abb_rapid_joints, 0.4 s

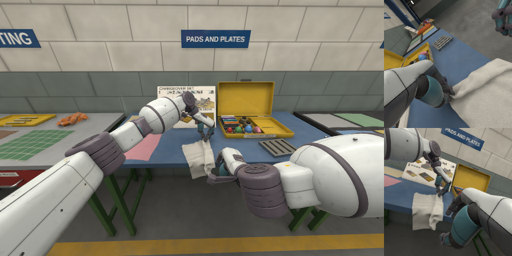R joints 137 52 -116 143 21 -82 121, 631 -111 904, 39 18 -90, 91 -22 35, 53, tips 21 21 153, 30 94 154, 6 94 154. L joints 112 12 -67 54 97 -76 -54, 903 -78 877, 1 0 -100, 1 100 0, 0, tips 18 -53 153, 33 -59 154, 7 -63 155. Torso joints 324. Base. Camera 257 0 1301, 88 0 -48, 0 -100 0
T_ROB_R: MoveAbsJ [136.6,52.2,-116.0,143.5,21.3,-82.0,120.5], vmax, fine, tool0;
T_ROB_R: g_MoveTo 52.6;
T_ROB_R: Set_thumb [21.2,21.4,152.8];
T_ROB_R: Set_index [29.7,94.5,154.4];
T_ROB_R: Set_middle [5.9,94.4,154.0];
T_ROB_L: MoveAbsJ [111.7,12.2,-66.7,54.5,97.3,-76.2,-53.8], vmax, fine, tool0;
T_ROB_L: g_MoveTo 0.0;
T_ROB_L: Set_thumb [18.4,-53.1,152.5];
T_ROB_L: Set_index [33.1,-58.8,153.8];
T_ROB_L: Set_middle [7.0,-63.3,155.3];
Set_torso [324.2];
Set_base [0.0,0.0,0.0];

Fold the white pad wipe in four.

T_ROB_R: MoveAbsJ [137.1,56.0,-117.6,143.2,17.1,-74.2,114.6], vmax, fine, tool0;
T_ROB_R: g_MoveTo 52.5;
T_ROB_R: Set_thumb [21.0,21.5,152.8];
T_ROB_R: Set_index [30.3,94.6,154.1];
T_ROB_R: Set_middle [6.0,94.4,154.0];
T_ROB_L: MoveAbsJ [111.7,12.2,-66.7,54.4,97.3,-76.2,-53.9], vmax, fine, tool0;
T_ROB_L: Set_thumb [24.6,-79.5,141.7];
T_ROB_L: Set_index [28.1,-42.9,146.7];
T_ROB_L: Set_middle [7.1,-52.2,149.8];
Set_base [0.1,0.0,0.0];
